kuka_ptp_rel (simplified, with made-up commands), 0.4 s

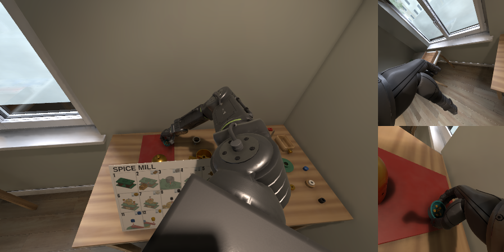R joints 57 64 -107 69 53 -5 45, 492 -473 882, 0 0 -100, 100 0 0, 37, tips 13 15 104, 20 65 105, 5 65 105, -8 34 52, -17 33 47. L joints -11 133 32 119 105 -57 54, 463 225 1387, 0 0 -100, -100 0 0, 81, tips 13 10 103, 18 -89 104, 3 -90 105, -11 -90 102, -24 -88 86. Torso joints 913. Base. Head -59 46. Camera 96 -70 1584, 36 -60 -72, -85 -52 0

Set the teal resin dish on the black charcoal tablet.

R: PTP_REL {A1 9.11, A2 14.39, A3 -4.38, A4 14.69, A5 5.43, A6 -3.84, A7 -8.01}
R: GRIP(22.4)
R: SET_ring({ring_x 0.1, ring_y -0.1, ring_z -1.7})
R: SET_little({little_x -0.5, little_y 0.0, little_z -2.1})
L: PTP_REL {A1 0.05, A2 0.00, A3 0.02, A4 0.05, A5 0.01, A6 -0.03, A7 0.04}
